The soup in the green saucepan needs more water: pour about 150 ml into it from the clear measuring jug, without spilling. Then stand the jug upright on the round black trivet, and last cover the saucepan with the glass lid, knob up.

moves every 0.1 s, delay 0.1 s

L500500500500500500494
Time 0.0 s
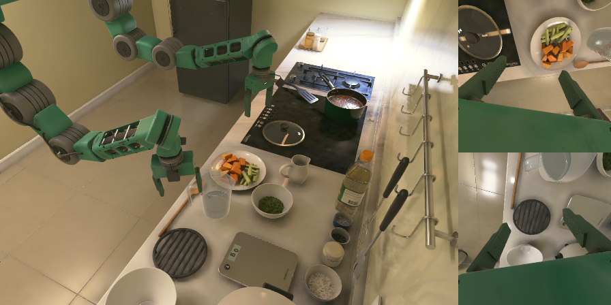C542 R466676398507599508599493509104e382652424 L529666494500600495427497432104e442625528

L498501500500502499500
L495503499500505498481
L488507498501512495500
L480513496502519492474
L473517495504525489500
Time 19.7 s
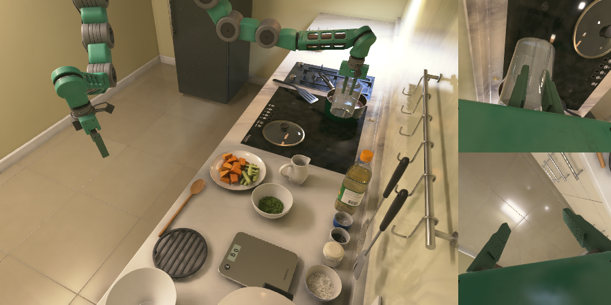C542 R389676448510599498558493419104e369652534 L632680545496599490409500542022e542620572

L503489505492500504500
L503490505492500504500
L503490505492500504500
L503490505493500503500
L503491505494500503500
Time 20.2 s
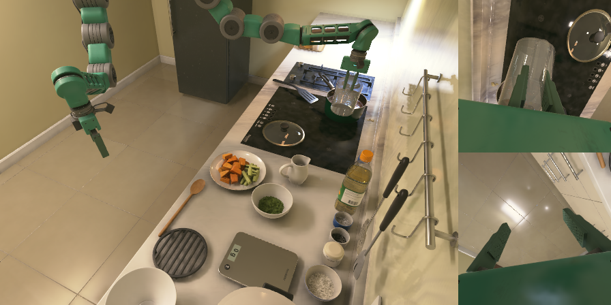C542 R389676448510599498558493419104e369652534 L633676547489596475409500541022e546617577

L503493505494500503500
L502494504495500503500
L502495503496500502500
hold
L501498501
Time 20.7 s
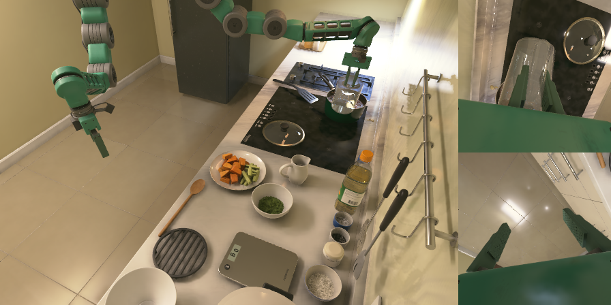C542 R389676448510599498558493419104e369652534 L633674549485593467409500541022e549614580

hold
hold
L501498500499500500500
hold
hold
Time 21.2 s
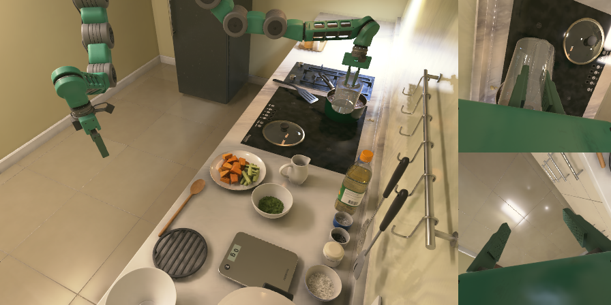C542 R389676448510599498558493419104e369652534 L634673549485593467409500541022e549614580

hold
hold
hold
hold
hold
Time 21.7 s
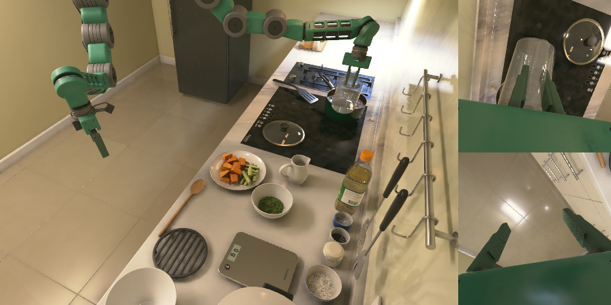C542 R389676448510599498558493419104e369652534 L634673549485593466409500541022e549614580

hold
hold
hold
L500499499501500500500
L499500497504500498500
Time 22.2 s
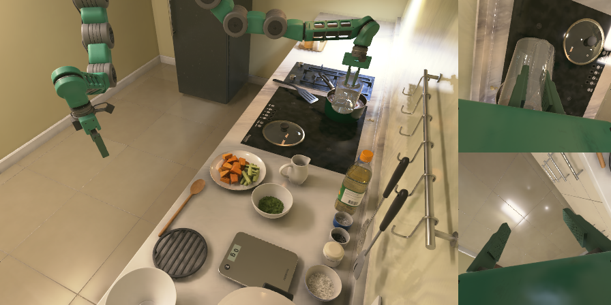C542 R389676448510599498558493419104e369652534 L634673549485593466409500541021e549614580

L498500495506500497500
L496501492509500495500
L495503491512500494500
L494504489515501493500
L493506489516501492500
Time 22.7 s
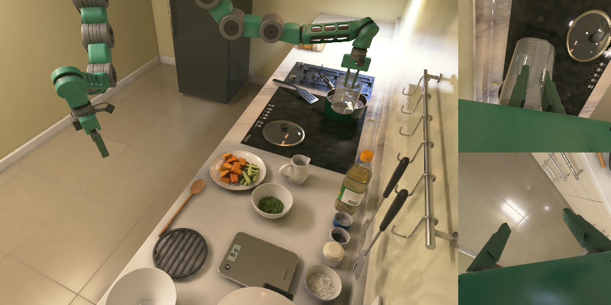C542 R389676448510599498558493419104e369652534 L632674546491598480409501541021e545617576

L494506490517501492500
L494507491518501491500
L495506492518501491500
L495506493518501491500
L496505494517501491500
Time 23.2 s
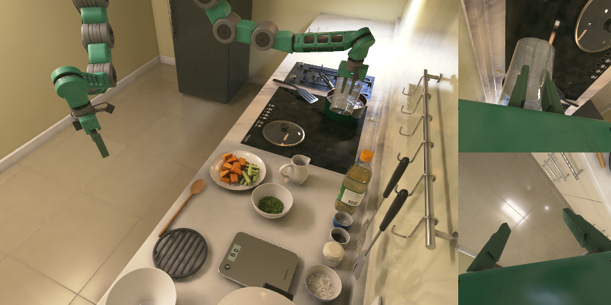C542 R389676448510599498558493419104e369652534 L629678541504599509410500543021e538621568

L497505495516502491500
L495505495515502492500
L492504495514503492500
L488503492515504492500
L485503491515505491500
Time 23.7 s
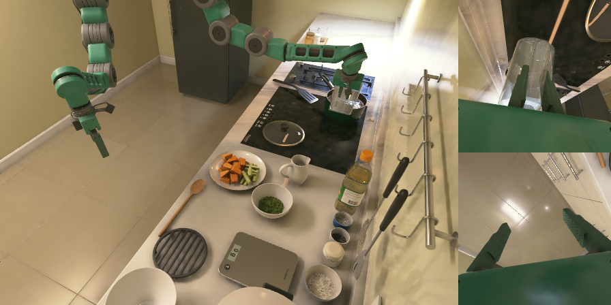C542 R389676448510599498558493419104e369652534 L627680539518593533411501546021e532625561

L482504489516506491500
L481502489515506490500
L481501489515507490500
L481500489513507491500
L483501490512506492500
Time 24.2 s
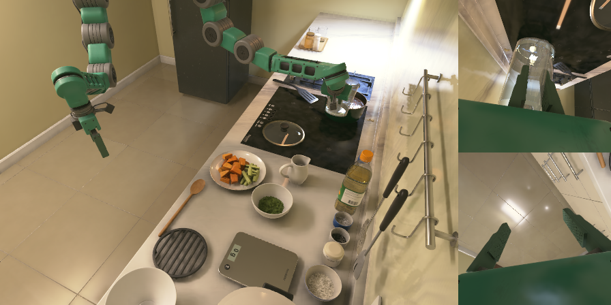C542 R389676448510599498558493419104e369652534 L618682534535578552417501555021e521632557

L485500491511505492500
L488499493509504493500
L491499495507504495500
L495499497
L498499499502501498500
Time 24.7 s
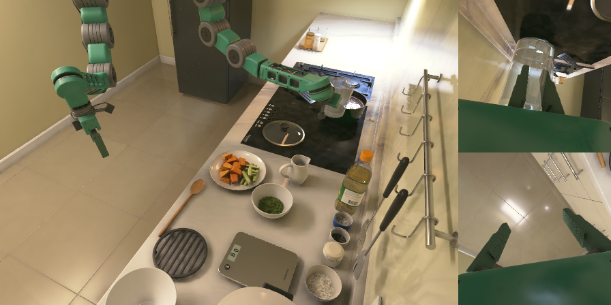C542 R389676448510599498558493419104e369652534 L612682530547565560421500562021e513636556

hold
L500499500501500499500
hold
hold
hold
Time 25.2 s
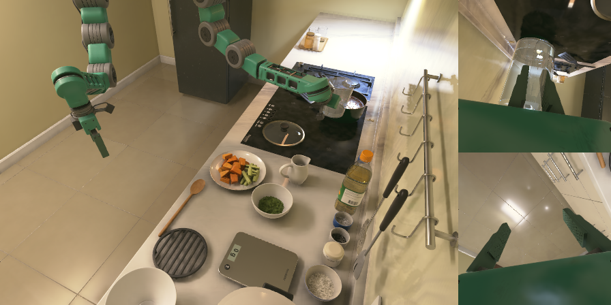C542 R389676448510599498558493419104e369652534 L612682530547564560421500562021e513636556

hold
hold
hold
hold
hold
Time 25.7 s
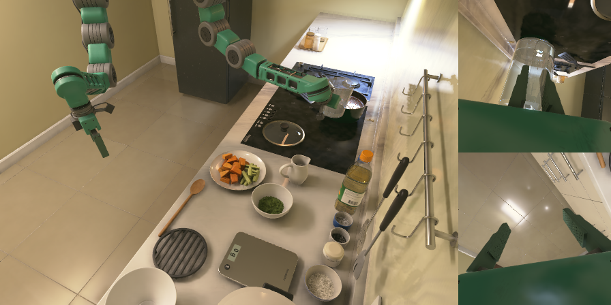C542 R389676448510599498558493419104e369652534 L612682530547565560421500562021e513636556

hold
hold
hold
hold
hold
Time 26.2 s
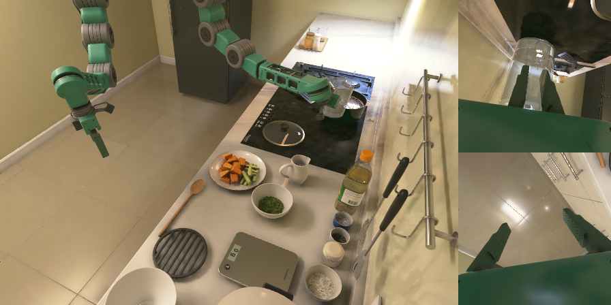C542 R389676448510599498558493419104e369652534 L612682530547565560421500562021e513636556

hold
hold
hold
hold
hold
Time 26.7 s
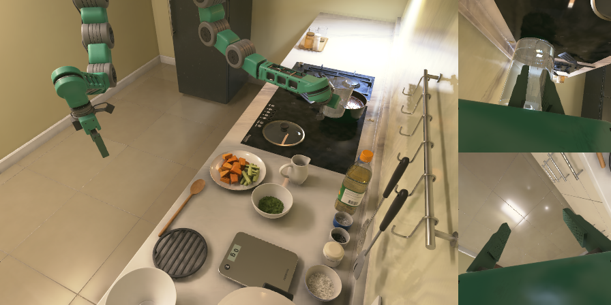C542 R389676448510599498558493419104e369652534 L612682530547565560421500562021e513636556

hold
hold
hold
hold
hold
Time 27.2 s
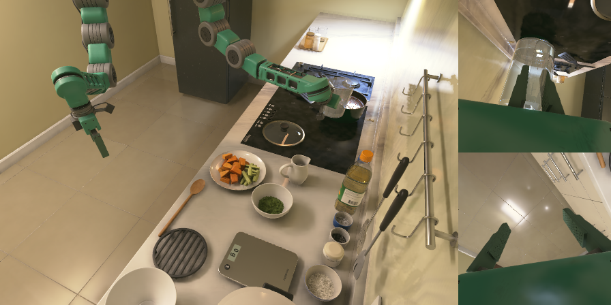C542 R389676448510599498558493419104e369652534 L612682530547565560421500562021e513636556

hold
hold
hold
hold
hold
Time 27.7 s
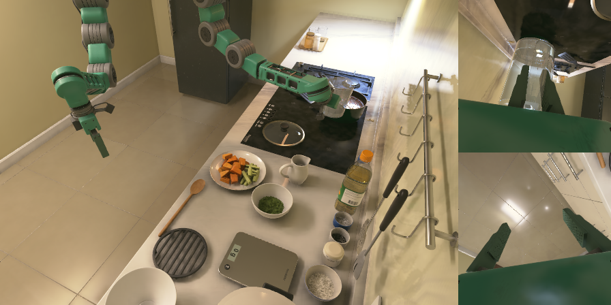C542 R389676448510599498558493419104e369652534 L612682530547565560421500562021e513636556

hold
hold
hold
hold
hold
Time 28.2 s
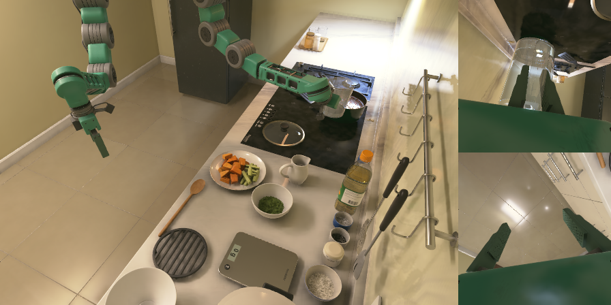C542 R389676448510599498558493419104e369652534 L612682530547565560421500562021e513636556

hold
hold
hold
hold
L496499497501502499500
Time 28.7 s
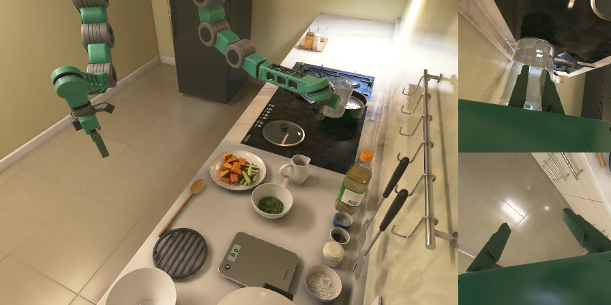C542 R389676448510599498558493419104e369652534 L612682530547565560421500562021e513636556

L490499492501504499500
L480499485501508500500
L470499478501511500500
L461498471501515500500
L454499465501517499500
